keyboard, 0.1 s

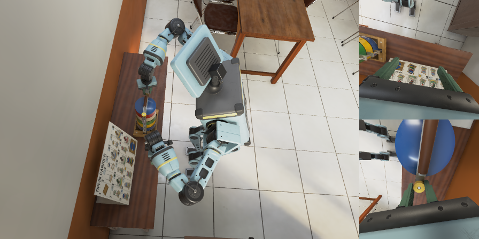R -77 1308 885, 0 100 1, -95 1 -32, 26. L -16 1317 482, 1 100 1, -4 1 -100, 100. Base. Camera 1586, 9 88 47, 100 -10 0

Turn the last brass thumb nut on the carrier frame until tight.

R> x9
